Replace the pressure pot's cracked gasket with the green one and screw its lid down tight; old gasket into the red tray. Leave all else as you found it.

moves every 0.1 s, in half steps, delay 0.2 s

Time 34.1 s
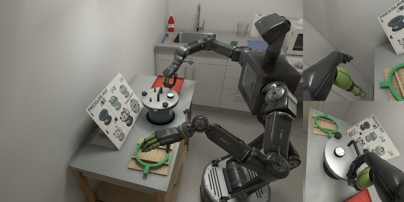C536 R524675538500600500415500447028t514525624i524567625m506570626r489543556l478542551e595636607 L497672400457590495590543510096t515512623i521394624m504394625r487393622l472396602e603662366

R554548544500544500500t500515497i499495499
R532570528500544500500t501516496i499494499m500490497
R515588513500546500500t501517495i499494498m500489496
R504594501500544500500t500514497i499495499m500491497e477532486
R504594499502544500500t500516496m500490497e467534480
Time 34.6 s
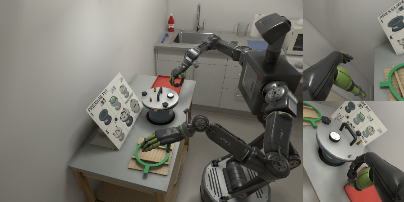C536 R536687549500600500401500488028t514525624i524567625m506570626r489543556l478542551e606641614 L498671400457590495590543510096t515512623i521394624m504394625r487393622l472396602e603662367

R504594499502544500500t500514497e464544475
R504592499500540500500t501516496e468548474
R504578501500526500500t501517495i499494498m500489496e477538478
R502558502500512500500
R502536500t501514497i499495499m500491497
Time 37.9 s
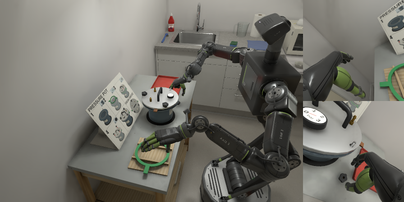C536 R536698549500600500405500533055t515512624i524582626m506582625r490541566l478539560e597646609 L497672400457590495590543510096t515512623i521394624m504394625r487393622l472396602e603662367

R499398494500508500500
R495400485500508500500
R485414464502508500500e454456462
R476436440502510498500e435460442
R468464421500510500500e428474425
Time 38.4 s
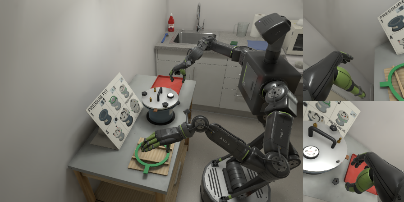C536 R534669545500600500408500540055t515511624i524582626m506582625r490541566l478539560e590633604 L498671400457590495590543510096t515512623i521394624m504394625r487393622l472396602e603662367

R464488411500508500500e430486418
R463506407500506500500e438482413
R463510409500506502500e448474413
R464512411500508502500
R464512411498508502500
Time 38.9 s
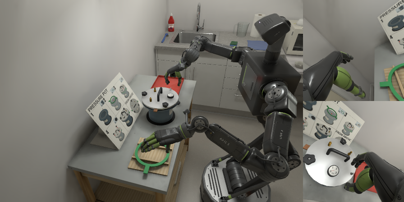C536 R525666523501600500411500546055t515511624i524582626m506582625r490541566l478539560e575628586 L497672400457590495590543510096t515512623i521394624m504394625r487393622l472396602e603663367

R463514409498506500500
R463512409500506502500
R473522426500506502500e480506412
R485538456
R493534483
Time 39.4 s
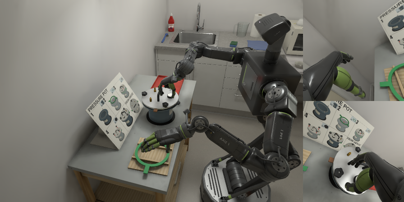C536 R515670498501600501415500552055t515511624i524582626m506582625r490541566l478539560e565627559 L497672400457590495590543510096t515512623i521394624m504394625r487393622l472396602e603662366

R500516498
hold
hold
hold
R500512502500504500500t500505500i500495500m500495500
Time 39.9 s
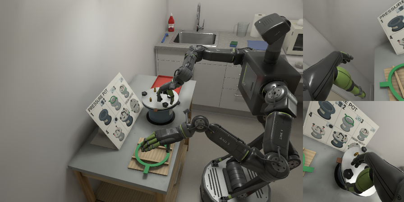C536 R513676494500600500415500553055t515511624i524582626m506582625r490541566l478539560e563630552 L497671400457590495590543510096t515512623i521394624m504394625r487393622l472396602e603662367

R499526504500508500500
R499526504t500505500i500495500
R501518504t500504500i500494500m500495500
R503508504t500504500i500494500
Rt500504500i500494500m500496500
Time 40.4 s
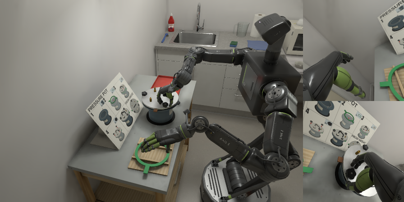C536 R512681494500600500417500556046t515516624i524577626m506577625r490541566l478539560e563632552 L497672400457590495590543510096t515512623i521394624m504394625r487393622l472396602e603662366

Rt500504500i500494500m500496500
Rt500504500i500494500m500496500
Rt500504500i500498499m500496500
R504498501t500504500i500499499m500496500
Rt500499500m500496500
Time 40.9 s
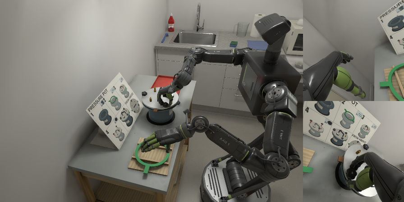C536 R512681494500600500417500556033t515522624i524569626m506571625r490541566l478539560e563633552 L497672400457590495590543510096t515512623i521394624m504394625r487393622l472396602e603662366

Rt500506499i499495499m500498499
Rt501520495i498488498m500491497r500500498l500500498
Rt503533488i498482495m499485494r500500497l501500497
Rt504536486i498480494m499483493
R502498502500498500500t504536485i497479493m499482492r500500497l501501497
R502496502500478500500t504535486r500500497
R502496502498458500500t504532488i497480494m500483494l500500498
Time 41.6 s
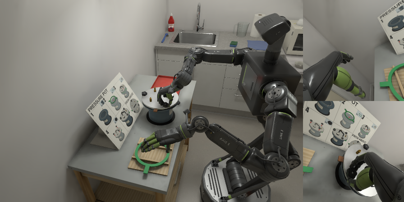C536 R512681494500600500417500555028t515526624i525569625m506569625r490540563l479539557e563633552 L497672400457590495590543510096t515512623i521394624m504394625r487393622l472396602e603662366

R502498502498450500500t503524492i498484495m501487496r500500497l500500498e506498542
R502498498498446500500t502528490i498482495l500500498
R503498495498446500500t499532488i498480494m500488495r500501497l500501498
R502496491498446500500t497536485i499478493m500487494r500501497l500501498
R502496489500444500500l500501498
